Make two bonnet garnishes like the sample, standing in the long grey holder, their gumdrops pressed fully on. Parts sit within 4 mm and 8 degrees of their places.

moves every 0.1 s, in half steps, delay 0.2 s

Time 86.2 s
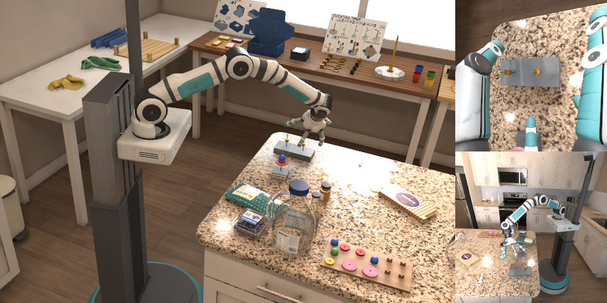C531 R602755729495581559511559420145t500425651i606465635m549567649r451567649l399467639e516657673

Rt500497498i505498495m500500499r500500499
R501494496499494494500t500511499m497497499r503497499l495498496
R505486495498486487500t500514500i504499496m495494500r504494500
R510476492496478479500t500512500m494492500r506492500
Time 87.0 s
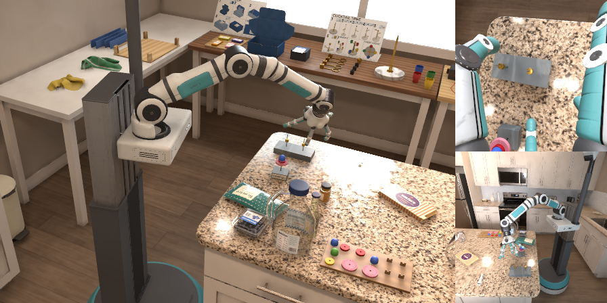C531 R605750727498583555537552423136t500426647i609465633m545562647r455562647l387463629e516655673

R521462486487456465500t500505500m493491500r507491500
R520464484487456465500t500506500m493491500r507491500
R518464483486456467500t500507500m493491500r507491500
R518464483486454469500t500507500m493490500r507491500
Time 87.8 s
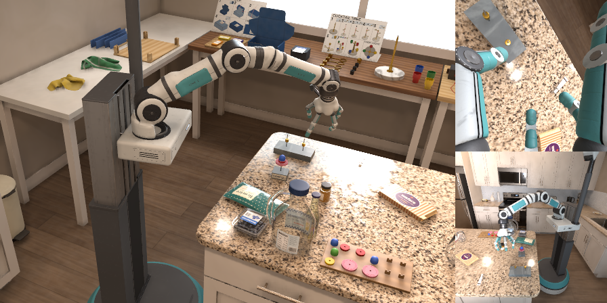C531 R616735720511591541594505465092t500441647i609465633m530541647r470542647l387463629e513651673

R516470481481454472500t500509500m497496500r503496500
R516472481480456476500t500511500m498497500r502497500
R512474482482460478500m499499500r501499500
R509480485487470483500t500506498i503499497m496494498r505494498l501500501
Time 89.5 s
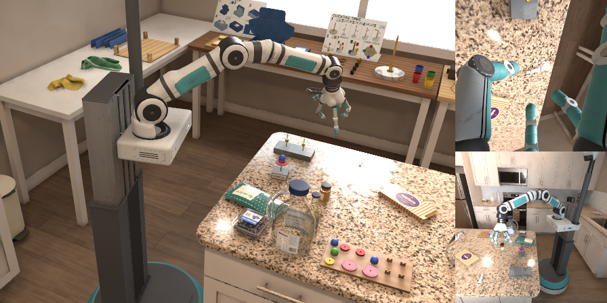C531 R622726714521594528593472524063t500460647i613463629m523532646r477532646l387463629e511648673

B500498500
B498492500
B495483500
B491472500
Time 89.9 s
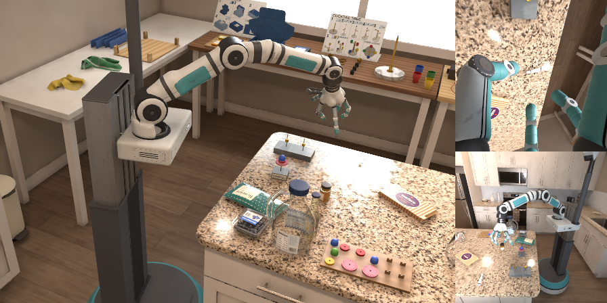C531 R622726713521594528593472524063t500460647i613463629m523532646r477532646l389464631e511648673

B488462501
B486454501
B485447501
B483442500
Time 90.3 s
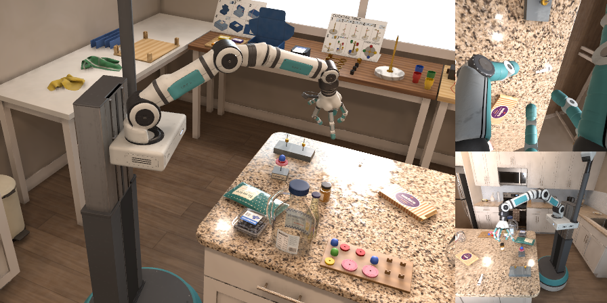C531 R615726701521594528593472524063t500460647i613463629m523532646r477532646l389464631e505647663

B482439501
B481437501
B481436501
B481438500
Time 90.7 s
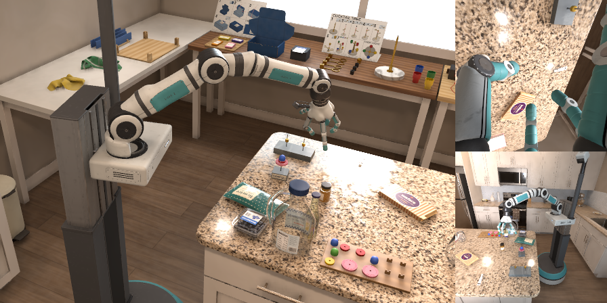C531 R603726678521594528593472524063t500460647i613463629m523532646r477532646l389464631e493647640

B482442500
B484447501
B486453501
B489461500
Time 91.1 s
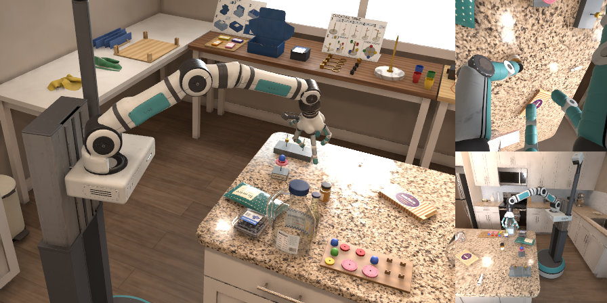C531 R590726653521594528593472525063t500460647i613463629m523532646r477532646l389464631e481648615

B491471500
B494480501
B497490500
B502496500
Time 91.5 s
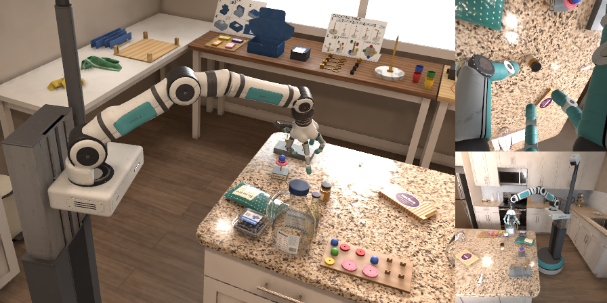C531 R583726639521594528593472525063t500460647i613463629m523532646r477532646l389464631e472648599

B509493500
B516485501
B524477501
B530471501
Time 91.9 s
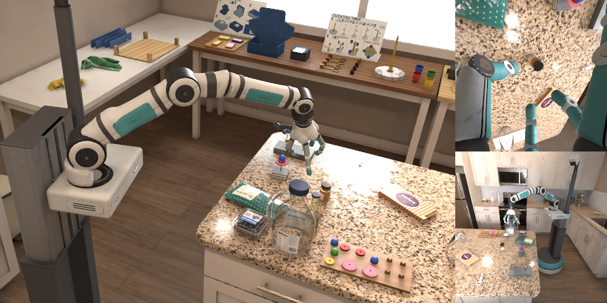C531 R584726637521594527593472525063t500460647i613463629m523532646r477532646l389464631e473648596

B536465501
B540461501
B544458501
B546457501
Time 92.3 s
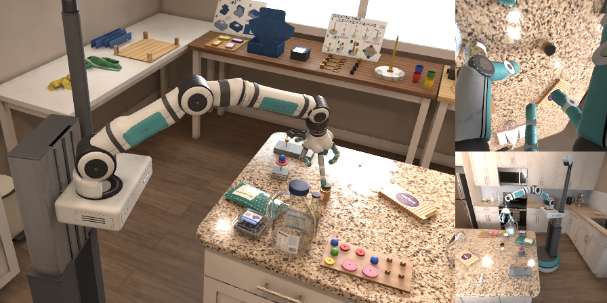C531 R595726620521594528593472525063t500460647i613463629m523532646r477532646l389464631e482648581

B546456501
B546456501
B544458501
B542461501
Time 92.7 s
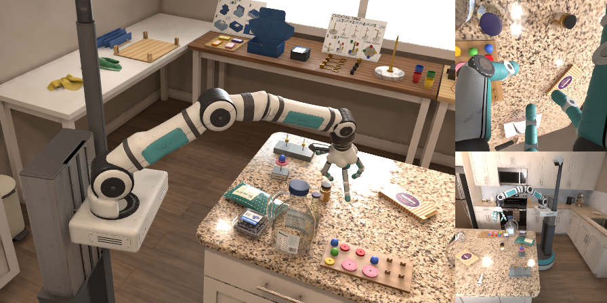C531 R612726599521594528593472525063t500460647i613463629m523532646r477532646l389464631e499648560

B537464501
B532469501
B526476501
B519482500
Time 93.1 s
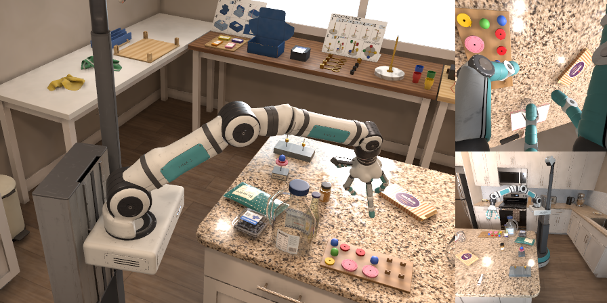C531 R626726580521594528592472526063t500460647i613463629m523532646r477532646l389464631e513647540

B511489500
hold
hold
hold
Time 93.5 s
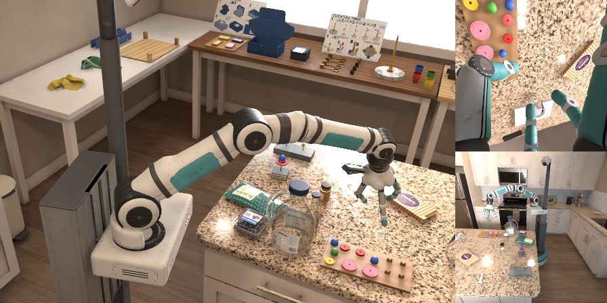C531 R632726572521594528592472526063t500460647i613463629m523532646r477532646l389464631e520647530

hold
hold
hold
hold
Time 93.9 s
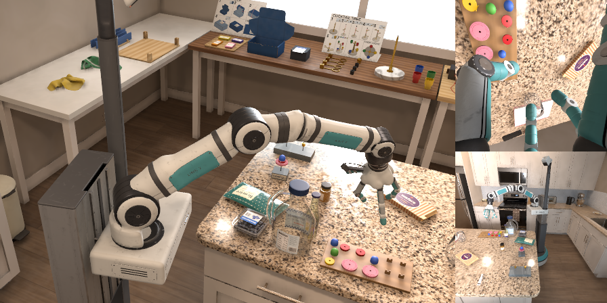C531 R631726573521594528592472526063t500460647i613463629m523532646r477532646l389464631e520648531

hold
R503508497497492495500
R510520494492484488500
R514536491487474483500
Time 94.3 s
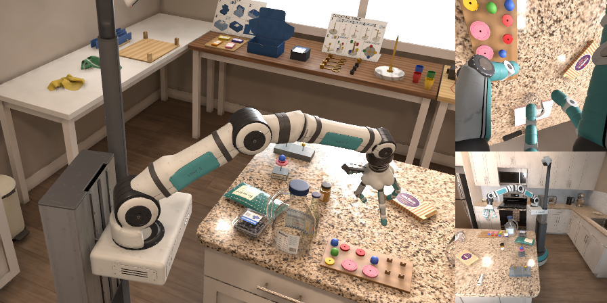C531 R631726572521594528592471526063t500460647i613463629m523532646r477532646l389464631e521648530

R515546489482466480500
R509560486478458481500
R500570484475454484500
R482580480475452494500
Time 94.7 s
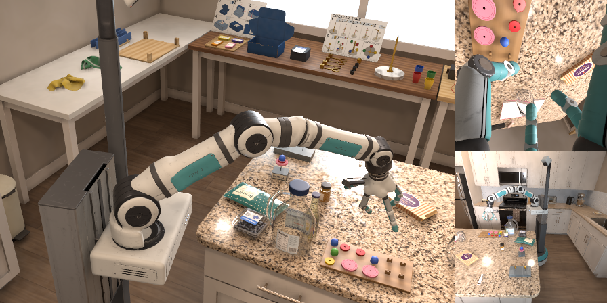C531 R635735571527593523580465549063t500460647i613463629m523532646r476532646l389464631e522650531

R466584476472452506500
R451584473474456517500
R444580473477462522500
R444578473481468522500
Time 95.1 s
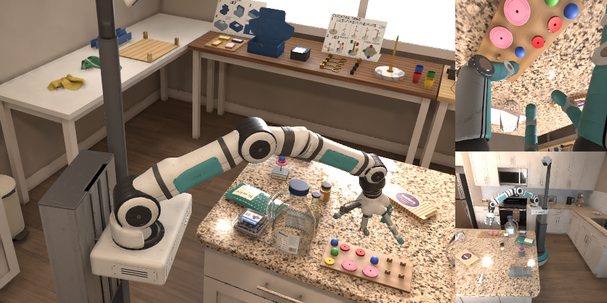C531 R631753566521597513555477580063t500460647i613463629m523532646r476532646l389464631e524655532

R452576475483474521500
R463572482488482516500
R474568488494488511500
R485554493
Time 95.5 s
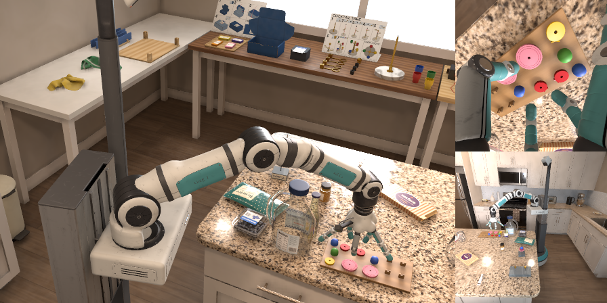C531 R620771560503600502537497593063t500460647i613463629m523532646r476532646l389464631e528663534

R493538496
R497518497500500500500
hold
hold
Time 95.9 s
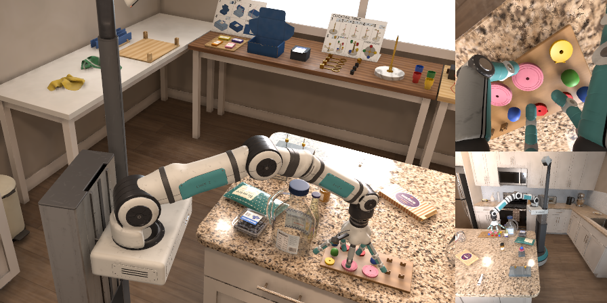C531 R617782559500600500534500594063t500460647i613463629m523532646r476532646l389464631e530670535

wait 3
R498496500
hold
R498496500
hold
hold
R501512494
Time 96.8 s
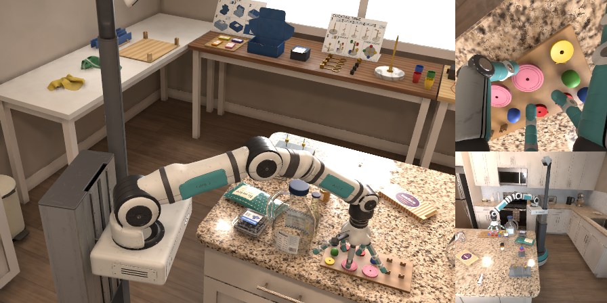C531 R617782559500600500534500594063t500460647i613463629m523532646r476532646l389464631e530671535

R504526491498500500500
R502532492
R499526496
R497514497
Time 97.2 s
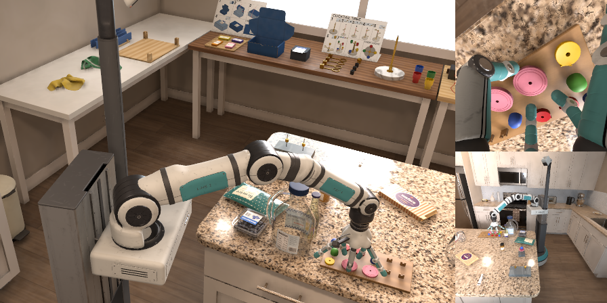C531 R618786558500600499534501594063t500460647i613463629m523532646r476532646l389464631e531674535

hold
hold
R497502497500500500500t500503500m498498501r502498501
Rt500507500m496496501r504495501
Rt500510500m494493500r505493500
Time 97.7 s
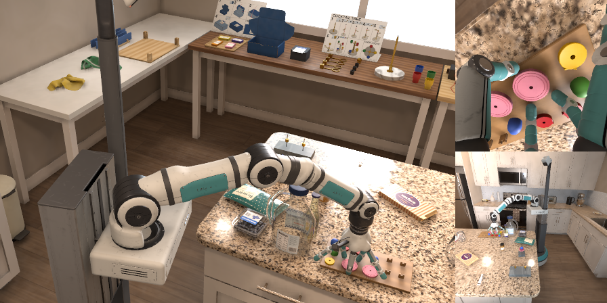C531 R619788558500600500534500594063t500460647i613463629m524532646r477532646l389464631e532677535

Rt500511500m492491500r507490500
R495504497t500511500m492490500r508490500
Rt500502499m499499499r500500499l499500499
Rt500502498i496502503m500498498r500500498l501500501
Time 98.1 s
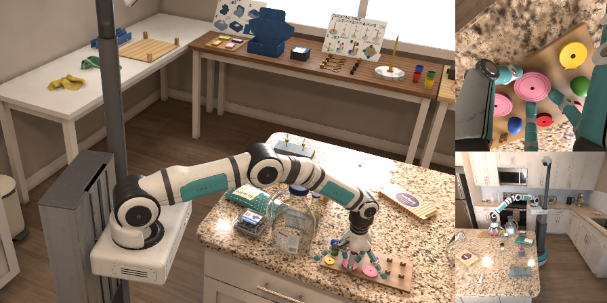C531 R619788558500600500534500594050t500468647i613463629m520528647r481526647l389464631e532677535

Ri495502505l502500502
Ri494502505m500498499
Rl502501501
hold
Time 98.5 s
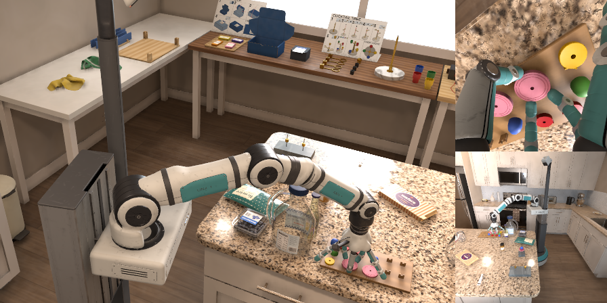C531 R619788558500600500534500594048t500469646i610464632m520527646r481526646l390464632e532677535

Rt500502499i498501502r501499500l502501501
Rl504501503
R496492499
R497476497
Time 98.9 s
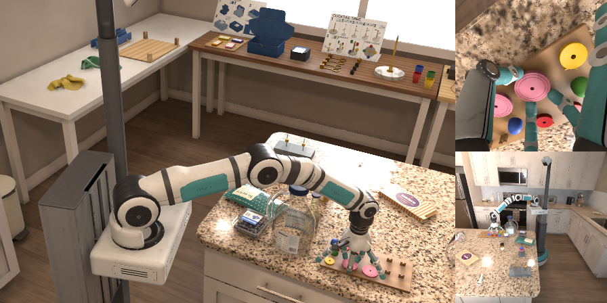C531 R619788558500600500534500594048t500469646i606466635m520527646r481526646l393465634e532677535

R507454504501500496500i500500499
R523438515502502490500i501500499
R542430532503504484500i500500499
R560434544507504479500i499500500m499498500
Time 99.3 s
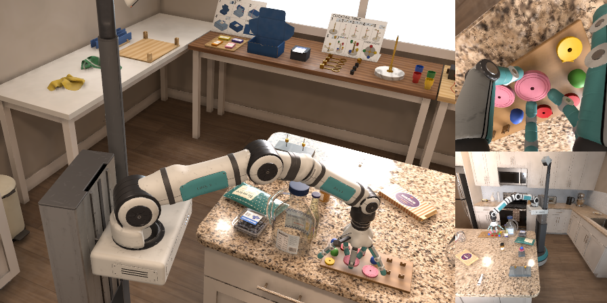C531 R620782559502600500534499594048t500469646i604466636m520527646r481526646l396466636e531674535

R569436550508504475500
R569434550510504474500
R562428553510504474500
R556422553510506474500
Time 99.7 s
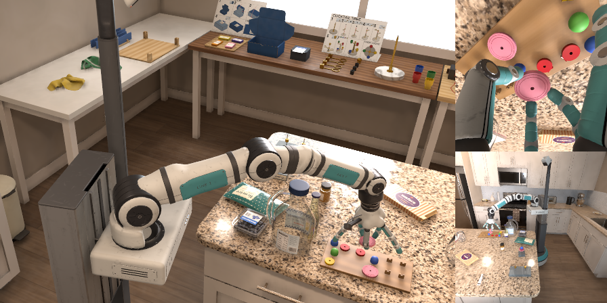C531 R634768569518598505536489593048t500469646i603466636m520527647r481526646l396466636e530673537

R545416557512506474500
R530414558513504476500
R511410562513504480500
R491412561511506486500
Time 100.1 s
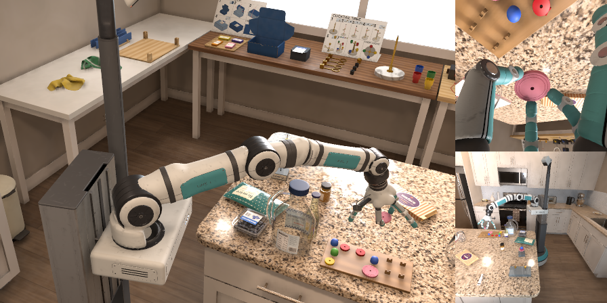C531 R647751582536592511536475590048t500469646i603466636m520527647r481526646l396466636e529674541

R464416560512508490500
R437428552511508496500
R418442539508506502500
R413460524505504505500
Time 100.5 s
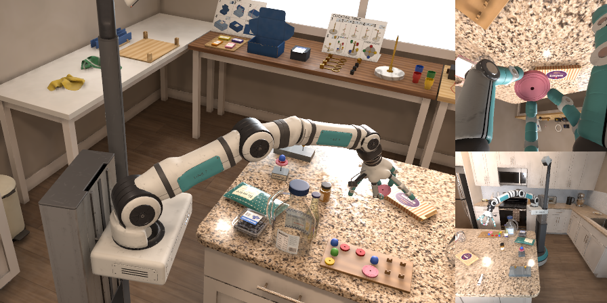C531 R643733596545587517538464585048t500469646i603466636m520527647r481526646l396466636e524662544

R424476512503502507500
R444486504501502506500
R467494501501502504500
R486496499
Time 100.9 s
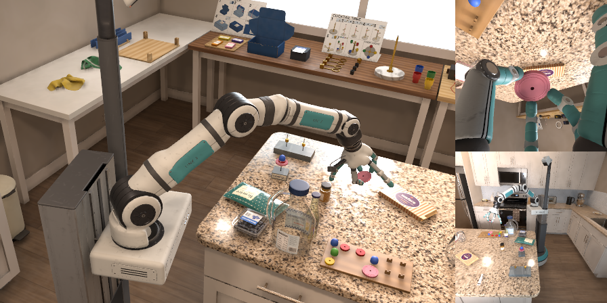C531 R626726601543588519541462583048t500469646i603466636m520527647r481526646l396466636e512643544

R495498497
hold
hold
B499501500
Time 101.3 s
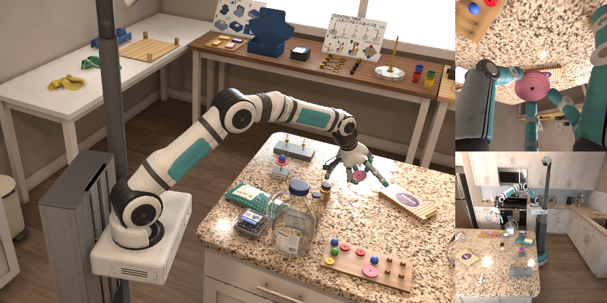C531 R624726601542589519542462582048t500469646i603466636m520527647r481526646l396466636e510640544

B495505500
B490510500
B485515500
B480520500
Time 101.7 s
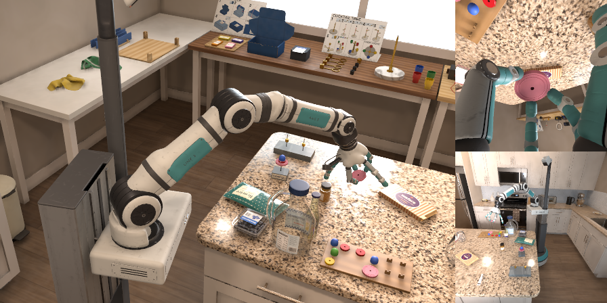C531 R623726602542589519543462582048t500469646i603466636m520527647r481526646l396466636e509640545

R496496499 B475524500
Rm498498499r500498500 B471528500
B469531500
B466533500
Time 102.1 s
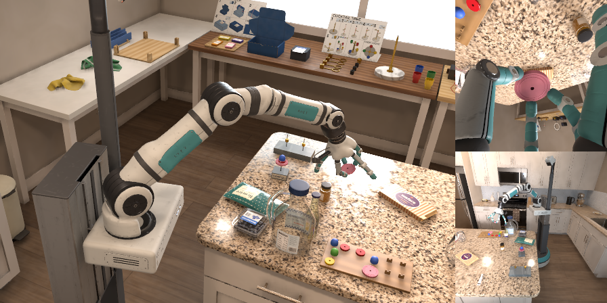C531 R615725613542589519542462582048t500469646i603466636m520526647r481526646l396466636e502640555

B464535500
B463536500
B463536500
B463536500
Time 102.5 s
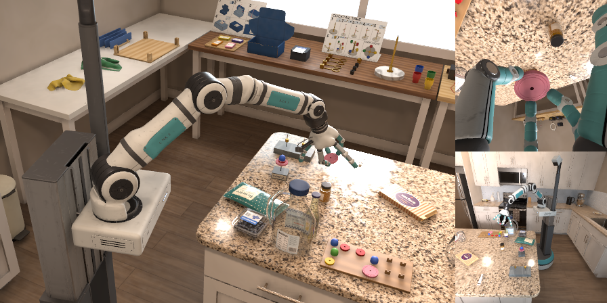C531 R603725630542589519542462582047t500469646i603466636m519526646r481525647l396466636e490640571

B464535499
B466533499
B469531500
B472528500
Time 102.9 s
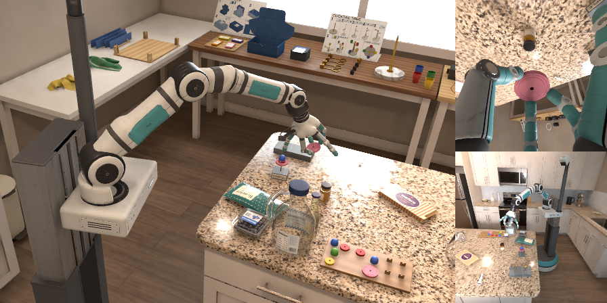C531 R590725648542589519543462582047t500469646i603466636m519526646r481525647l396466636e477640589

B476524500
B480520500
B484515500
B489510500
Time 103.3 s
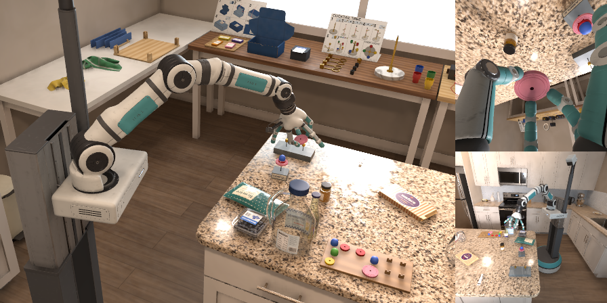C531 R580725662542589519543462582047t500469646i603466636m519526646r481525647l396466636e467640603

B495505500
B500505500
B503511500
B506523500
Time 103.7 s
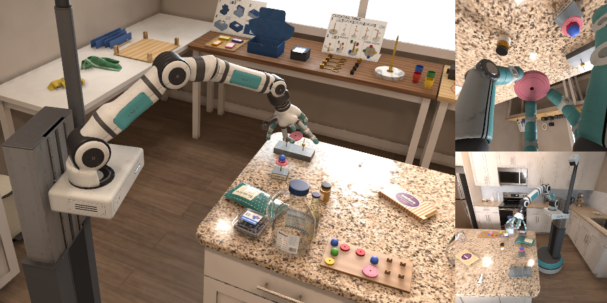C531 R577725666542589519543462582047t500469646i603466636m519526646r481525647l396466636e463640609

Rt500502500m500498499r502499499 B508535500
B511545500
B513553500
B514558499
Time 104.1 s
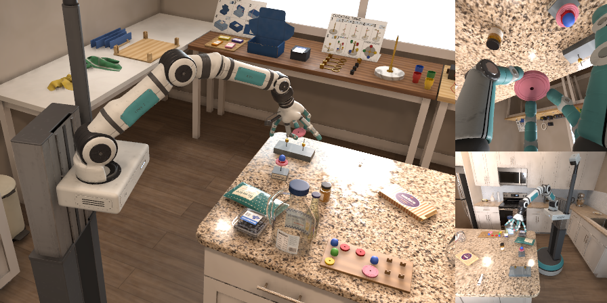C531 R582725676542589519543462582047t500469646i603466636m519526646r481525646l396466636e467641618

B515562499
B515563500
B515562500
B514558500
